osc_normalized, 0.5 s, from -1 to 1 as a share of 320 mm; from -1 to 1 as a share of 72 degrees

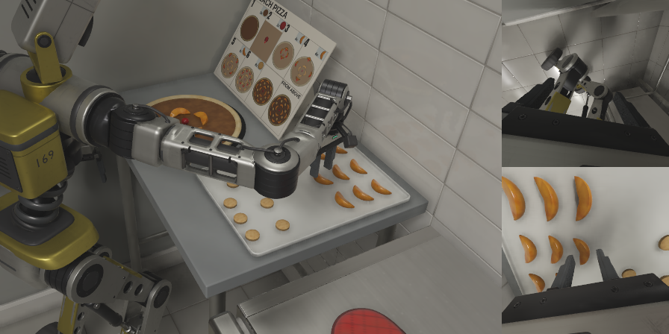R 401 -495 904, 0 0 -100, -96 27 0, 41. L 212 164 682, -6 -23 -97, 59 -79 16, 110. Base. Camera -603 -869 1722, 68 39 -62, 52 -85 4

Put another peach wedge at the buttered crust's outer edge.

[0.006, -0.001, -0.055, 0.004, -0.006, -0.007, 0.26, 0.000, 0.000, 0.000, 0.000, 0.000, 0.000, -1.00, 0.000, 0.000, 0.000]
